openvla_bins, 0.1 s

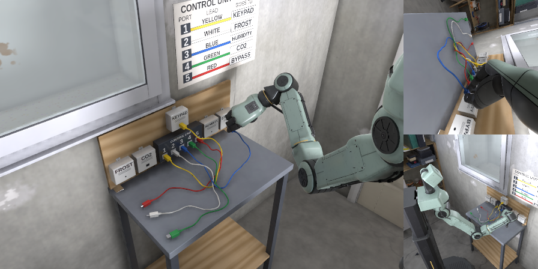R 118 -26 1277, -40 35 85, -77 38 -52, 0, tips 20 43 148, 22 69 151, 8 54 76, -13 52 67. Base. Camera 834, -1 -82 -58

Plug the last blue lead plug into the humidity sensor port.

119 128 134 128 127 127 0 128 128 128 128 128 128 128 128 128 128 128 128 128 128 128
